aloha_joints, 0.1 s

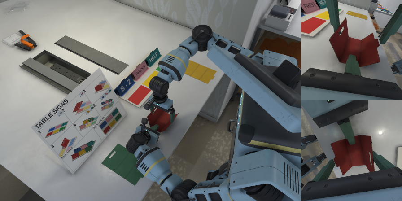R joints 103 29 -113 99 100 -70 -7, 414 -123 70, -12 3 -99, 95 -30 -12, 110. L joints 41 3 -35 70 80 -78 105, 432 -81 15, -22 -85 -47, -97 25 0, 0. Torso joints 520. Base. Camera 236 654 1141, 19 -61 -77, -95 -30 0
[0.720, 0.047, -0.616, 1.216, 1.403, -1.369, 1.833, 0.00, 1.795, 0.502, -1.974, 1.725, 1.745, -1.223, -0.115, 1.00, 0.520, 0.000, 0.000, 0.000]

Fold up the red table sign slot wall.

[0.720, 0.049, -0.628, 1.205, 1.382, -1.368, 1.835, 0.00, 1.797, 0.502, -1.972, 1.723, 1.746, -1.225, -0.116, 1.00, 0.520, 0.000, 0.000, 0.000]
